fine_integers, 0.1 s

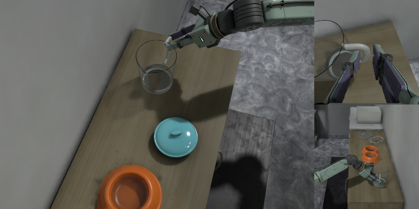R 806 301 103, 54 52 -66, 57 -80 -16, 25. Camera 271 646 830, 44 -23 -87, -49 -87 -2
80573,30112,10278,-24608,-6897,-10220,2515

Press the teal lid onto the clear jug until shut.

78316,28151,12778,-24716,-7431,-9778,2516
